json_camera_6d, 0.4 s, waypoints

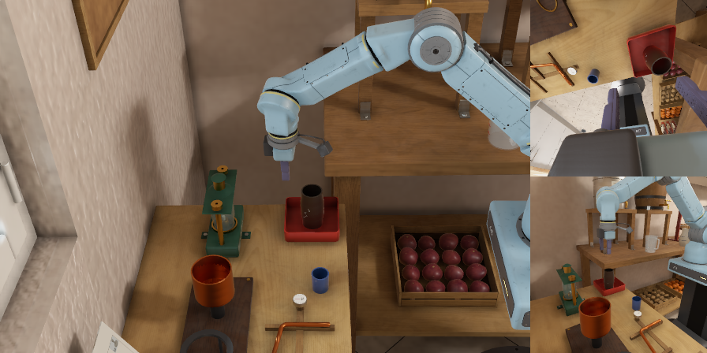R 46 -7 1580, 7 78 62, 12 -63 77, 72. Camera 1224, -6 -78 -62
{"arm": {"position": [0.046, -0.007, 1.580], "rotation": [-0.990, -0.021, 0.138, 0.121, -0.626, 0.771], "gripper": 0.072}}

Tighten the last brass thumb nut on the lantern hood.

{"arm": {"position": [0.048, -0.006, 1.579], "rotation": [-0.996, 0.017, 0.090, 0.060, -0.626, 0.777], "gripper": 0.072}}
